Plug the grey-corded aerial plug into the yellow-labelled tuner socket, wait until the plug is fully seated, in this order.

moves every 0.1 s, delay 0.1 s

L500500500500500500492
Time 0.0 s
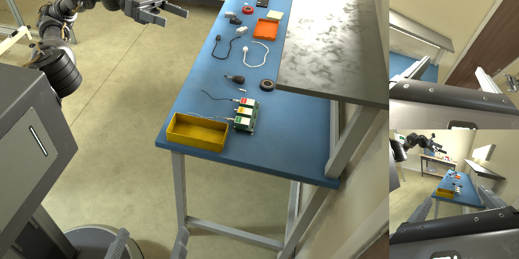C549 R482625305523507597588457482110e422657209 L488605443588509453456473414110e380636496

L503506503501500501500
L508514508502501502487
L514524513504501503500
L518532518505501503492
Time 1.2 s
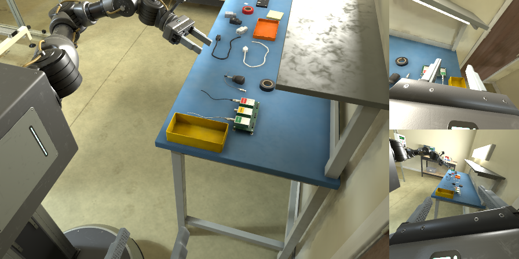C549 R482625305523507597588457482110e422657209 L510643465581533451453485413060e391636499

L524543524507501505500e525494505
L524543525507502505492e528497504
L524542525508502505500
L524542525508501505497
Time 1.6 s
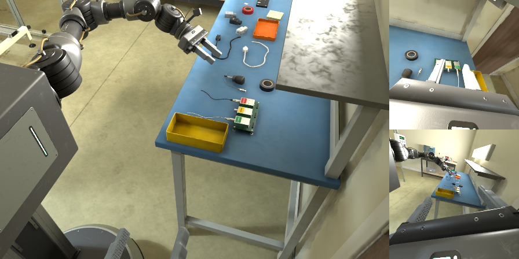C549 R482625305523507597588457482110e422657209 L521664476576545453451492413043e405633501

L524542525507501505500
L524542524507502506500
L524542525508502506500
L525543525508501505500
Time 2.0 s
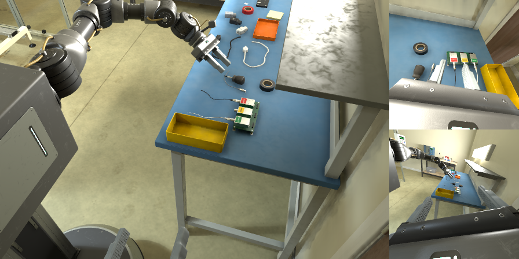C549 R482625305523507597588457482110e422657209 L531682486570556456448497414040e421628502

L523539523506500503500
L520534520503500502500
L516526516
L512519512
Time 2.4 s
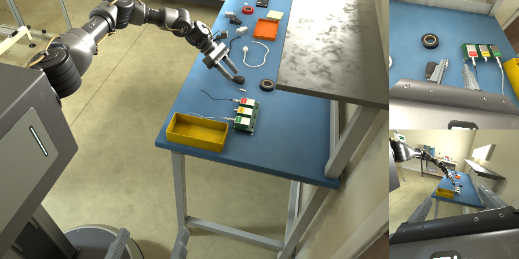C549 R482625305523507597588457482110e422657209 L540696495568560458448500415040e437627499

L507511507
hold
hold
hold
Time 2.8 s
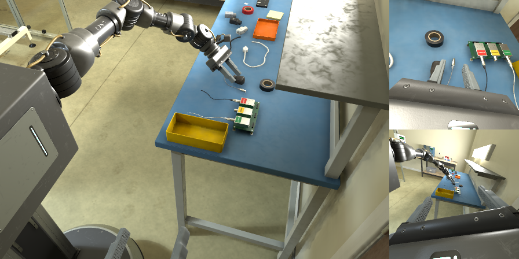C549 R482625305523507597588457482110e422657209 L542699497568560458448500415040e440627497

hold
L504506497500494500478
L507511494500488500500
L507514494500485500500
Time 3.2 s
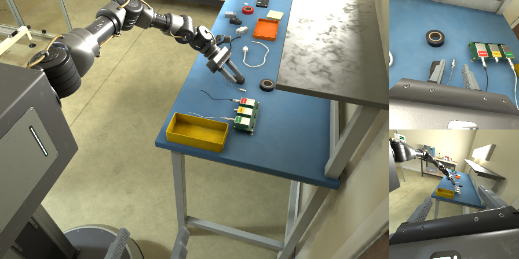C549 R482625305523507597588457482110e422657209 L543701496571560464455500411039e440628498

L506515496500485500500
L505516496500489499500
L504516497500493499500
L503513498500496500500
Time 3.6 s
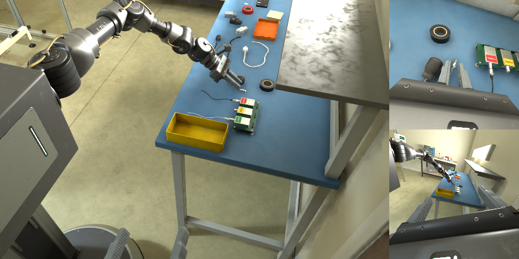C549 R482625305523507597588457482110e422657209 L545708494576560476470500405018e442628497

L501509499
L500504500
hold
hold
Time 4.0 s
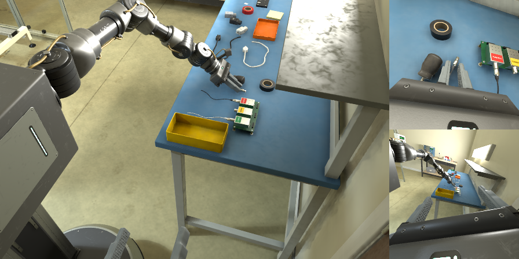C549 R482625305523507597588457482110e422657209 L546710494577560477472500404018e444628496

L500500500500500500482
hold
hold
hold
hold
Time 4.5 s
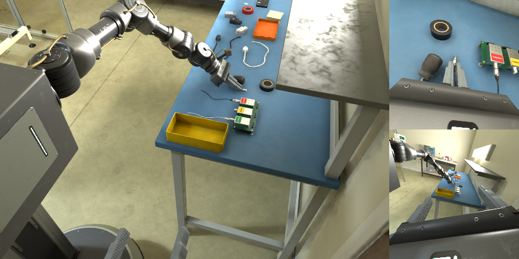C549 R482625305523507597588457482110e422657209 L546710494577560477472500404005e444628496

hold
L498491497
L496482493
L491476486
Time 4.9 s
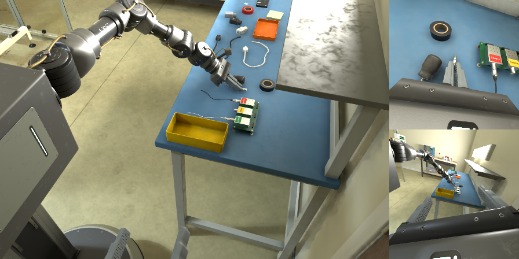C549 R482625305523507597588457482110e422657209 L545708493577560477472500404005e443628497

L487476478
L481483466500501500500
L476492457
L474498455
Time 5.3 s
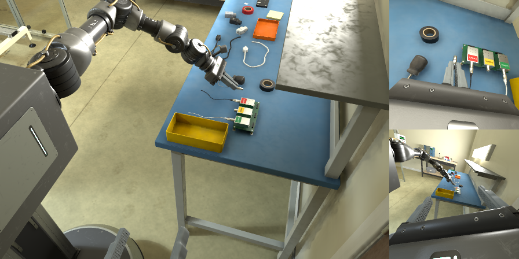C549 R482625305523507597588457482110e422657209 L537700480577560477472500404005e429628500

L475501456
L479506462
L484511470
L493513480
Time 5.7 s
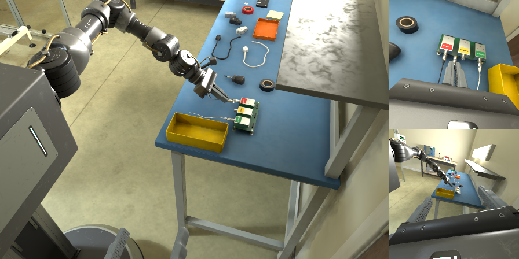C549 R482625305523507597588457482110e422657209 L529702465577560477472500404005e425627501

L500512488
hold
L501502498
hold
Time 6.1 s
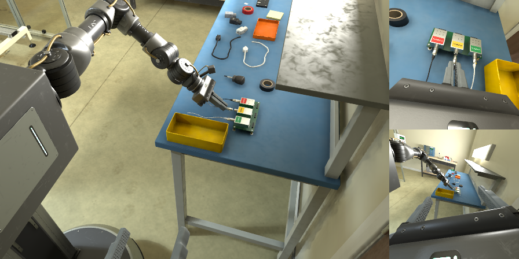C549 R482625305523507597588457482110e422657209 L528705461576560477471500404005e429627500

hold
hold
L503500499
L505500499
L507500498
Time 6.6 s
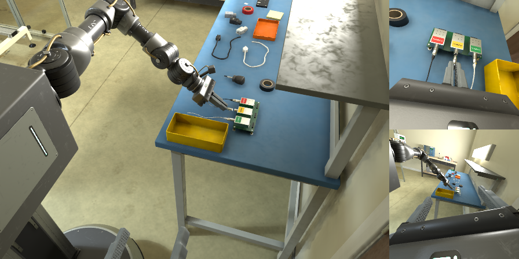C549 R482625305523507597588457482110e422657209 L529705461576560477471500404005e429627500

L506500498
L504499499
hold
hold
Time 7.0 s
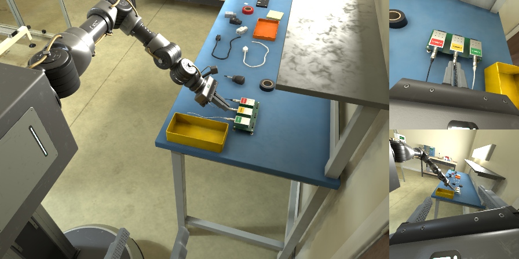C549 R482625305523507597588457482110e422657209 L531706460576561477471500404005e431627500

L506499498
L510499497
L513498496
L516498495
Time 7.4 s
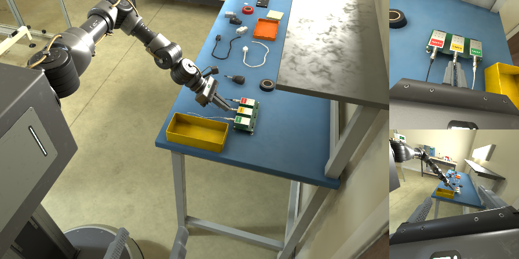C549 R481625305523507597588456482110e423657209 L531706460576561477471500404005e433627500

L516497495
L515497495
L513499495
hold
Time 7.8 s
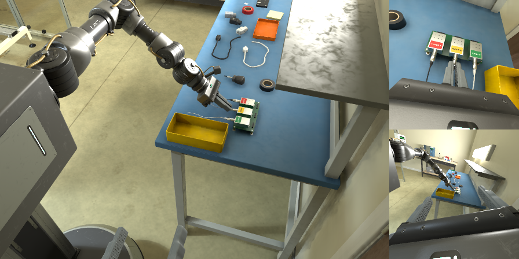C549 R481625305523507597588456482110e422657209 L532705460575562477471500404005e434627499

hold
L507499497
L503499499
L501499500
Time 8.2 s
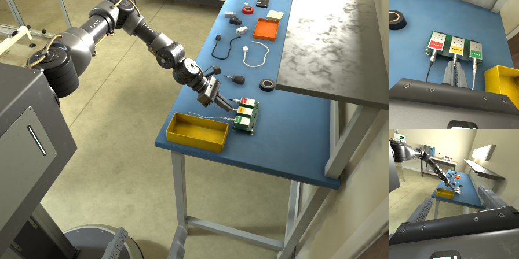C549 R482625305524507597588456482110e422657209 L533705460576561477471500404005e433627499

L499500500
R500500500 L499500500
R500500500 L498500500
hold
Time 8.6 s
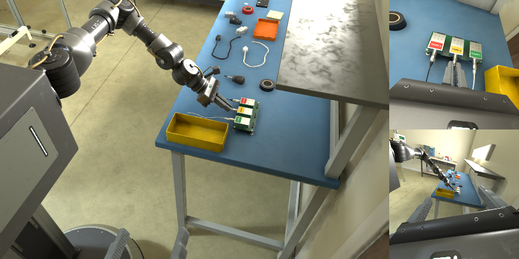C549 R482625305523507597588457482110e422657209 L532705460576560477471500404005e433627499

L498500501
hold
L498500501500500500517
L499500501
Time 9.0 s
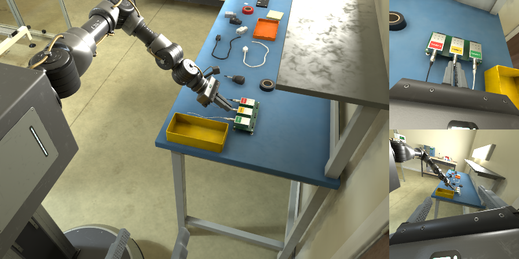C549 R482625305523507597588457482110e422657209 L532705460577560477471500404005e433627500

L498496501
L497489501
L493482501500500500511
R499500500 L488476503
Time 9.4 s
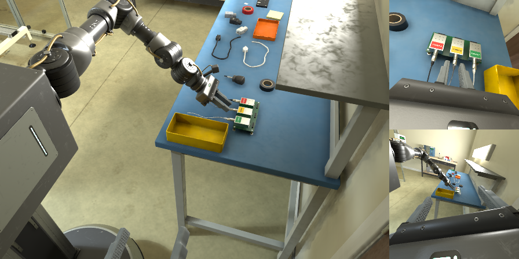C549 R482625305523507597588457482110e422657209 L531703460577560477471500404029e429627500

L484471504500500500518
L480468505
L480471505500500501523
L483477505e474500501
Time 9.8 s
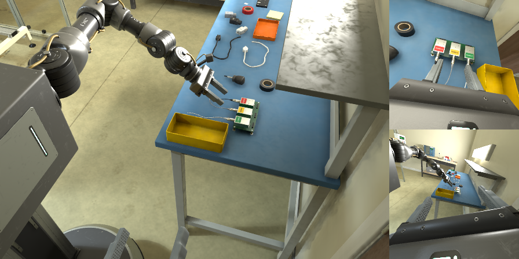C549 R482625305523507597588457482110e422657209 L525692462577560477471500404052e419626502

L489485503
R501500500 L496493502
hold
hold
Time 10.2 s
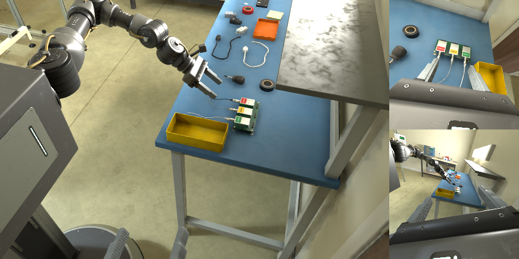C549 R482625305523507597588457482110e422657209 L520685463576560477471500404070e411626502

hold
hold
hold
hold
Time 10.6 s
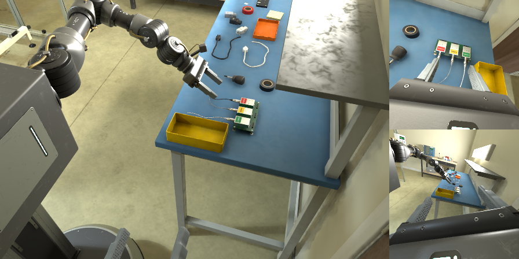C549 R482625305523507597588457482110e422657209 L520685463576560477471500404070e411626502

hold
hold
hold
hold
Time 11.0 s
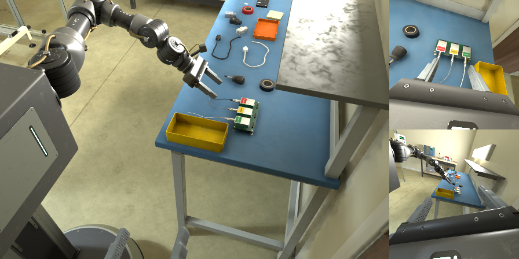C549 R482625305523507597588457482110e422657209 L520685463576560477471500404070e411626502

hold
hold
hold
hold
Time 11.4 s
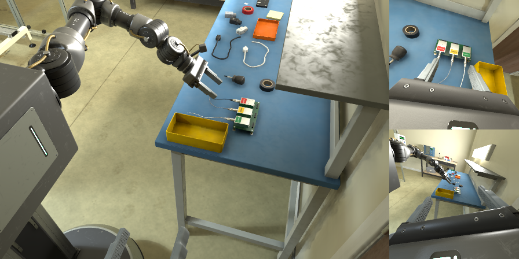C549 R482625305523507597588457482110e422657209 L520685463576560477471500404070e411626502

hold
hold
hold
hold
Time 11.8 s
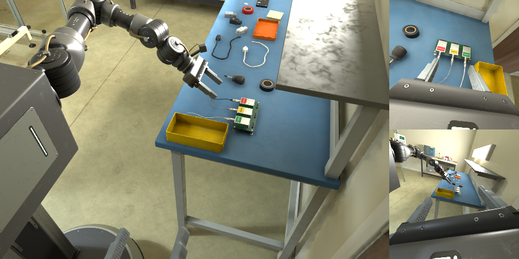C549 R482625305523507597588457482110e422657209 L520685463576560477471500404070e411626502

done
